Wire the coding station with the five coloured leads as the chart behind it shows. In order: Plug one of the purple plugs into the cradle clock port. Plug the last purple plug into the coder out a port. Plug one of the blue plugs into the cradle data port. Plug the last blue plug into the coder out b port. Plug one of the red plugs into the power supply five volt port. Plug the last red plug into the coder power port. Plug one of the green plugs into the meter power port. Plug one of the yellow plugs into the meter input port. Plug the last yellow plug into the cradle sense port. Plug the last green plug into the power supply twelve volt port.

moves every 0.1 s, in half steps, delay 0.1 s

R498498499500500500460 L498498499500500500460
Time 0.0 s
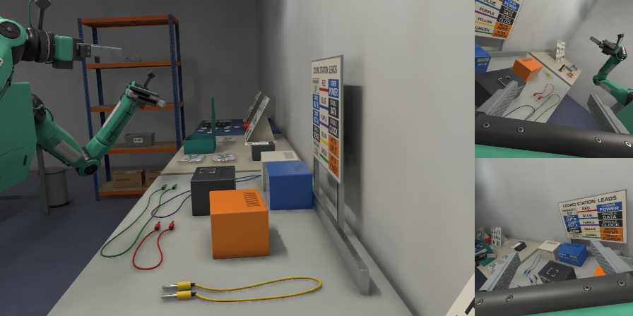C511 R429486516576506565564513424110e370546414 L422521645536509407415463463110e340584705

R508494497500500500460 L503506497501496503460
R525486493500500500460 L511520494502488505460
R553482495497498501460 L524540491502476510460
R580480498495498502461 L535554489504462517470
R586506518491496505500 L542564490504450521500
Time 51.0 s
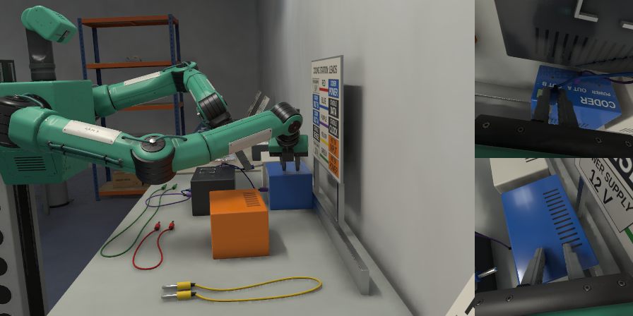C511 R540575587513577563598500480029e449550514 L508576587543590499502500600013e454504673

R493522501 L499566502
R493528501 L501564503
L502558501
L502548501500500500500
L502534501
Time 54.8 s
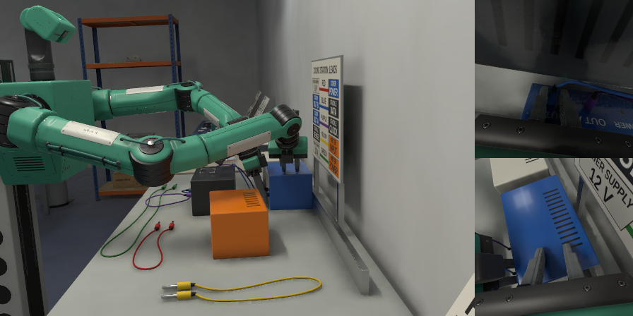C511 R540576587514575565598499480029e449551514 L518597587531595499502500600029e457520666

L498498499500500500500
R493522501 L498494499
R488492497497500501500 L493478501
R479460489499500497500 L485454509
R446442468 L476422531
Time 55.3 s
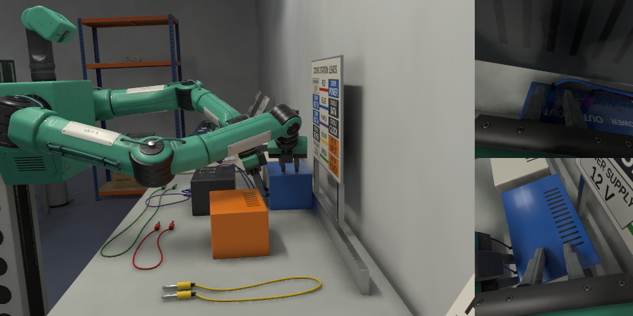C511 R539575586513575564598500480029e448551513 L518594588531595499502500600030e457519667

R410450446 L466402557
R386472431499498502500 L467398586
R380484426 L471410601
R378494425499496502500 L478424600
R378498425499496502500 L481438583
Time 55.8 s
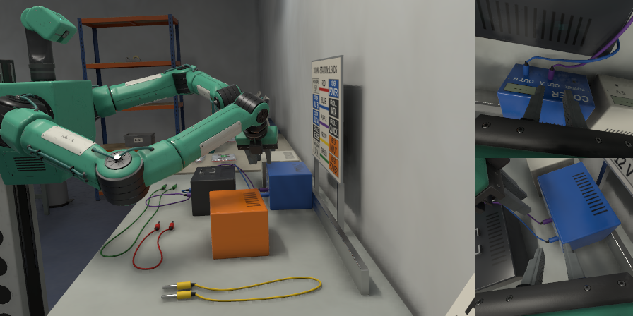C511 R515566571515575564598498480029e436554488 L510571606531595499502500600030e452505686

R377498422 L484454561
R377500422501496503500 L490470539e485484530
R377504422500494504500 L494486519
R380512426
R383534427499496502500
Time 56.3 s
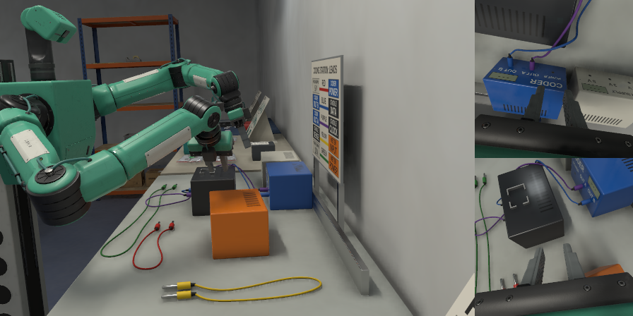C511 R484566551512576564598499483029e412556462 L508562617531595499502500600030e446499699

R388554432499496502500
R394568434
R400574439499496502500
R420574454
R444572473499498502500
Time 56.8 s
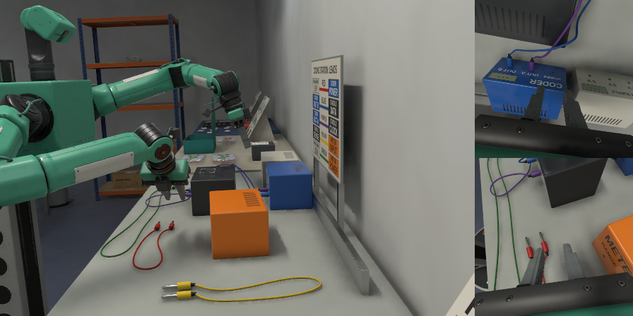C511 R457582534510576564599499485029e379548444 L508562617530595500502500600030e446499699

R470560489
R486544498
R495522502
hold
hold
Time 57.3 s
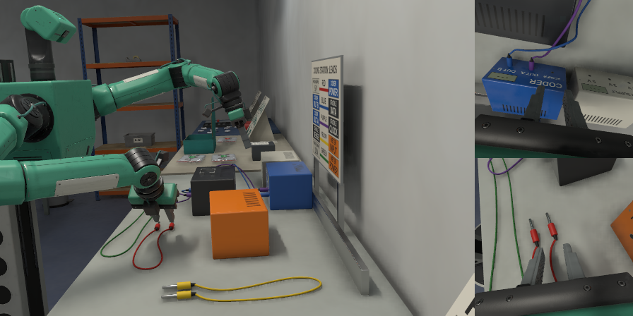C511 R451594531509576564599500486029e370545441 L508563617530595500502500600030e446499699

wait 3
R498498506
hold
R498498504
hold
hold
R499500508500498500500
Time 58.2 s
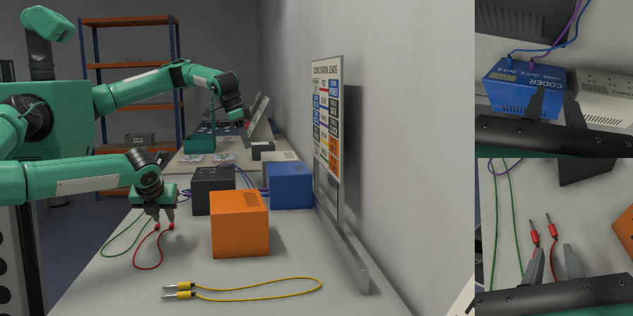C511 R451594532509576564599500486029e371546441 L508563617530595500502500600030e446499699

R502504516500494500500
R504510526500488500500
R505514535500484500500
R504516541498480499500
R504518541498480499500
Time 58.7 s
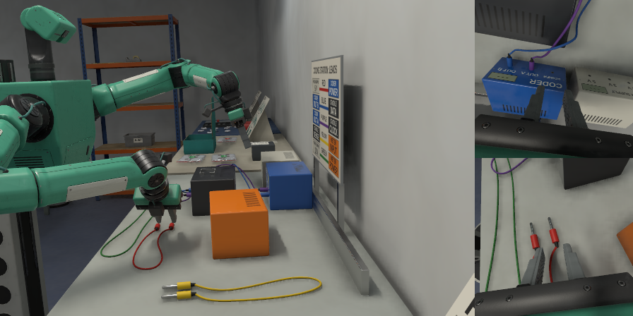C511 R452596536504576565600500493029e376551444 L508563617530595500502500600030e446499699

R503520532500486500500
R501522522
R499518513500498500500
R499512508
R498508504
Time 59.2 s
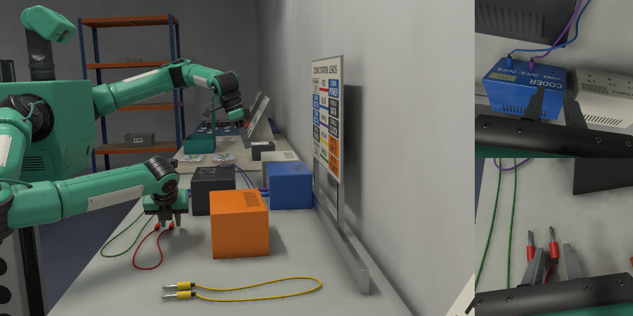C511 R453601544497576565600500504029e383560448 L508563617530595500502500600030e446499699

R498508504
R498506504
hold
R497500501500500500471
hold
hold
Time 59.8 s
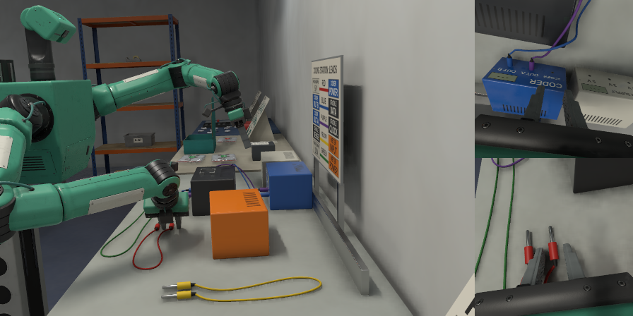C511 R453603544498576565600500504029e383560449 L508563617530595500502500600030e446499699

hold
hold
hold
hold
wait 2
R497476503 L504498506497496501500
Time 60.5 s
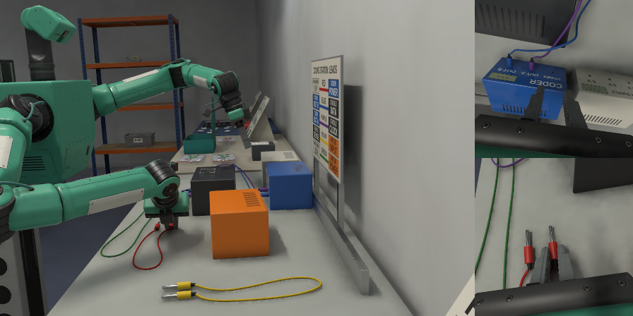C511 R453603544498576565600500504012e383560449 L508563617530595500502500600030e446499699

R499448502500502500500 L510500511494492504500
R502410501500510500500 L516500518491484507500
R504384502500520500500 L522502520487478510500
R504370506500528500500 L525502522483470514500
R509374515500532500500 L529502524481464518500
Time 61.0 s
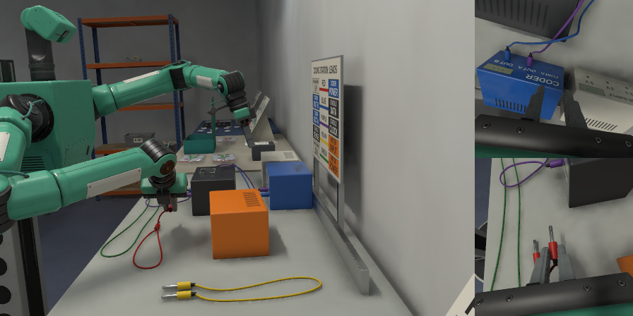C511 R454587544502576565600500496012e383555447 L512563620526596497491506599030e447501700

R525402548500536500500 L529500524479462519500
R540440583500540500500 L528502521479462519500
R549474608500542500500 L528502521479462517500
R552490616500542500500 L527502518479462517500
R554496617499542497500 L523500517479462517500
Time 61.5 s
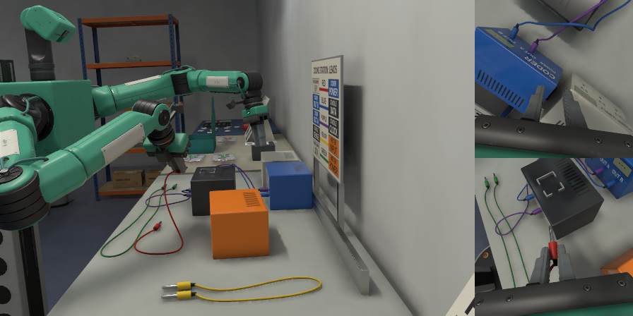C511 R461566559523577560593501464012e399555453 L520564625513598486457519588030e448507701

R552498616499544497500 L523498517479462519500
R552500616500544500500 L523498517479462519500
R553500615500544500500 L523498517478462516500
R553500615499544497500 L523500517479462517500
R549500613499544497500 L525498517479462519500
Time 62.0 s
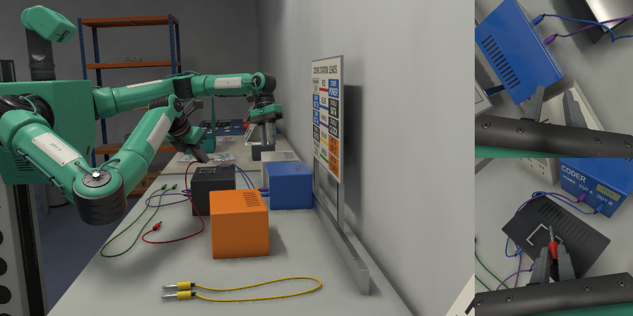C511 R476566589543577547573501432012e429562482 L527564629504595470426523563030e448513701

R549500613498544499500 L526498516479462519500
R552500612500544500500 L526500516479460517500e504518495
R551502614500544500500 L528498516479460517500e505516493
R549502613498542499500e537472645 L528498516479462517500e505518489
R549502613498540499500e534444637 L529500515479462517500
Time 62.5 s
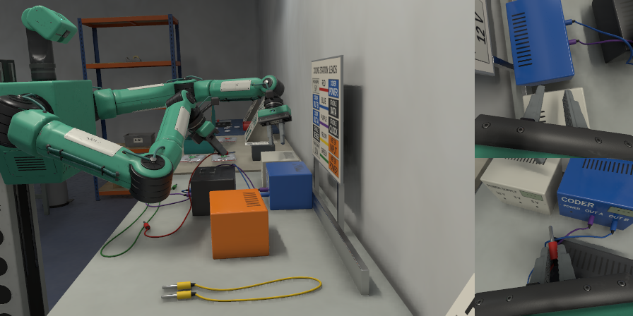C511 R489566618558577527541501409012e447561519 L534564634502588453406518529030e449517701

R547510608499538497500e528422626 L529502515479464517500
R539542587501538498500e514442604 L527504514480466515500
R527576558500536500500e499476582 L521508511484470513500
R520594524500530500500e495498552 L517510507487476510500
R514590502500522500500e495506526 L511510505490482509500
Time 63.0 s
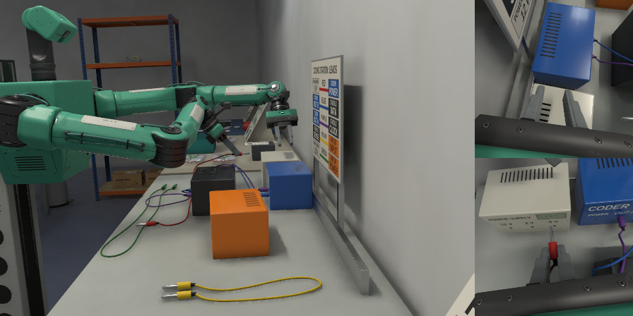C511 R500574643564577505508500400012e452548550 L542566638507579439400505496030e449523701

R514572493502512501500e495516511 L509512504495488507500
R511548494502506501500e495518507 L506510502
R506524496500502500500 L500506500500498500500
L498502499
hold
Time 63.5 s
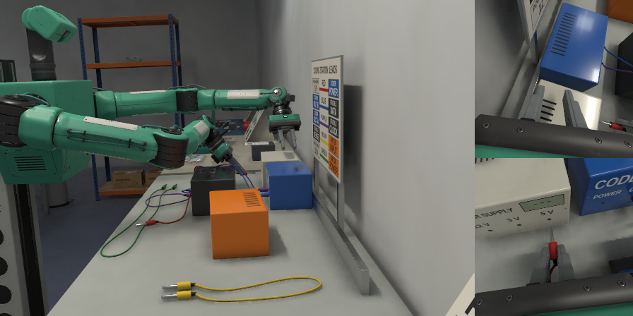C511 R504590644564577498496500400012e451550553 L545569639509577436401500487030e450525701

hold
hold
hold
R497498497 L495496496
R496498494
